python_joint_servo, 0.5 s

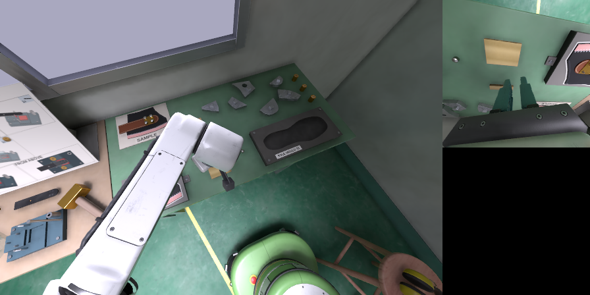R joints -89 80 109 126 -54 -72 -62, 665 157 81, 30 10 -95, -31 95 0, 20. Torso joints 455. Base. Head -22 67. Camera 496 173 552, 36 -15 -92, -38 -93 0
arm.servo_j([-1.554, 1.391, 1.909, 2.197, -0.938, -1.253, -1.089])
arm.gripper.move(0.020)
torso.move(0.455)
base.move(0.000, 0.000, 0.000)
head.move(-0.385, 1.169)

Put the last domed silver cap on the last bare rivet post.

arm.servo_j([-1.277, 1.308, 1.906, 2.283, -0.863, -1.366, -1.147])
head.move(-0.384, 1.168)
